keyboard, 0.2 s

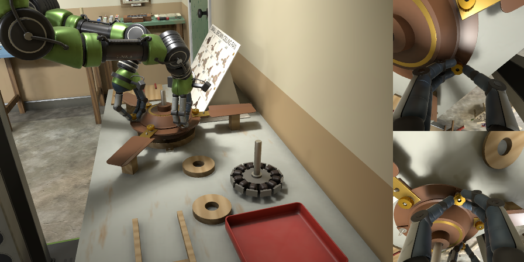R -55 440 946, -3 100 -7, -31 -7 -95, 11, tips 0 -15 144, 12 13 146, -12 13 146. L -219 439 1004, 5 100 3, -76 6 -65, 11, tips 0 15 144, 12 -13 146, -12 -14 146. Base. Camera 526, -2 45 89, 100 4 0

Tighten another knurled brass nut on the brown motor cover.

R> r1 q1 thumb 0 -17 7 index 0 12 5 middle 0 13 6 L> r1 q1 thumb 0 15 6 index 0 -12 5 middle 0 -13 5
